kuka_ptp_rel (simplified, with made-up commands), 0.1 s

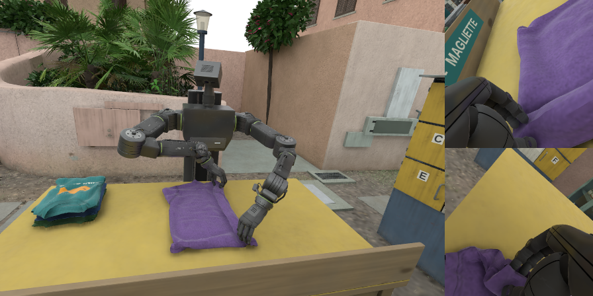R joints 84 30 -108 140 42 -52 49, 291 44 812, 0 1 -100, 26 97 1, 20, tips 13 25 104, 18 56 105, 3 58 105, -11 57 103, -25 60 93. L joints 82 25 -93 62 108 -48 -38, 647 77 808, 1 -2 -100, -43 90 -2, 19, tips 13 -25 104, 17 -55 106, 4 -57 105, -12 -57 103, -25 -60 93. Torso joints 624. Base. Camera 1220 -166 1329, -92 22 -32, 21 98 7

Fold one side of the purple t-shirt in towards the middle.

R: PTP_REL {A1 0.02, A2 0.50, A3 -0.15, A4 0.25, A5 -0.07, A6 0.16, A7 -0.21}
R: GRIP(39.2)
R: SET_thumb({thumb_x 0.1, thumb_y 0.9, thumb_z -0.1})
R: SET_middle({middle_x -0.2, middle_y -1.0, middle_z 0.0})
L: PTP_REL {A1 0.01, A2 -0.17, A3 -0.03, A4 -0.03, A5 -0.10, A6 0.06, A7 0.18}
L: GRIP(37.7)
L: SET_index({index_x -0.1, index_y 1.1, index_z 0.7})
L: SET_ring({ring_x 0.9, ring_y 0.0, ring_z -0.3})
